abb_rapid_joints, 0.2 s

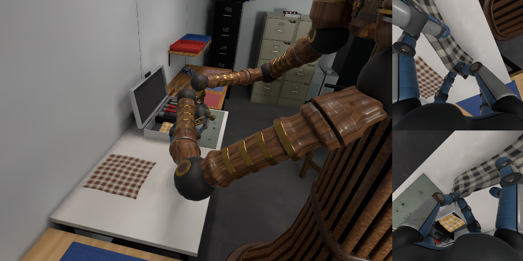R joints 76 57 -104 115 54 -92 34, 541 -335 967, 0 0 -100, 99 15 0, 0, tips 0 -9 179, 116 0 177, 0 11 180, -116 0 176. L joints 11 49 -83 94 49 -97 86, 553 -137 970, 1 -1 -100, -99 -15 -1, 0, tips 0 8 179, 115 0 177, 0 -11 179, -115 0 177. Torso joints 535. Base. Camera 363 699 1640, 14 -84 -53, -98 -20 6
T_ROB_R: MoveAbsJ [75.9,56.5,-104.4,115.1,53.7,-92.5,33.9], vmax, fine, tool0;
T_ROB_R: g_MoveTo 0.3;
T_ROB_R: Set_thumb [0.0,-8.8,179.5];
T_ROB_R: Set_index [115.5,0.0,177.1];
T_ROB_R: Set_middle [0.2,11.1,179.6];
T_ROB_R: Set_ring [-116.1,0.2,176.5];
T_ROB_L: MoveAbsJ [11.0,49.5,-83.2,93.8,48.9,-96.6,85.9], vmax, fine, tool0;
T_ROB_L: g_MoveTo 0.0;
T_ROB_L: Set_thumb [0.0,8.0,179.0];
T_ROB_L: Set_index [115.2,0.0,177.3];
T_ROB_L: Set_middle [-0.2,-10.8,179.1];
T_ROB_L: Set_ring [-115.2,0.0,177.2];
Set_torso [535.4];
Set_base [0.0,0.0,0.0];

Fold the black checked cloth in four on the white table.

T_ROB_R: MoveAbsJ [75.1,56.1,-104.6,118.9,53.5,-94.8,36.9], vmax, fine, tool0;
T_ROB_R: g_MoveTo 0.0;
T_ROB_R: Set_thumb [0.0,13.1,165.3];
T_ROB_R: Set_index [116.0,0.0,177.4];
T_ROB_R: Set_middle [0.2,-21.1,157.0];
T_ROB_R: Set_ring [-116.4,0.2,176.1];
T_ROB_L: MoveAbsJ [15.5,48.7,-85.1,99.9,49.2,-99.6,88.2], vmax, fine, tool0;
T_ROB_L: Set_thumb [0.0,-13.1,165.0];
T_ROB_L: Set_index [115.1,0.0,177.4];
T_ROB_L: Set_middle [-0.2,19.6,157.2];
T_ROB_L: Set_ring [-115.7,0.0,176.5];
Set_torso [533.2];
Set_base [0.0,-0.2,0.0];
